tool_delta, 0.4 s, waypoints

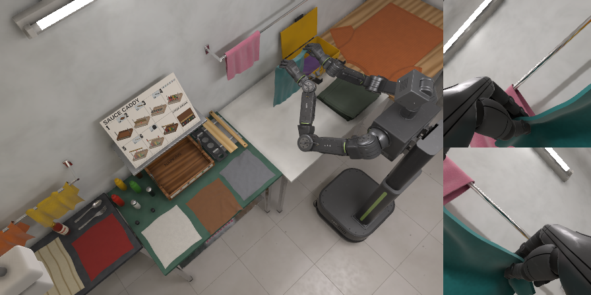R 328 1397 1369, -58 42 70, -27 -91 32, 0, tips 14 34 106, 19 44 106, 3 40 106, -11 38 102, -24 40 92. L 197 1381 1261, -58 41 70, 27 91 -32, 0, tips 13 -30 106, 19 -42 105, 5 -44 107, -11 -38 102, -23 -40 92. Base. Camera 1821, -9 87 48, 99 10 0

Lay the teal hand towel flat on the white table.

R512460561532500500500t502526488i497486494m501492496r500499500l500501500 L488539561468501500500t502473488i497513495m499510495l500499500 B500500500
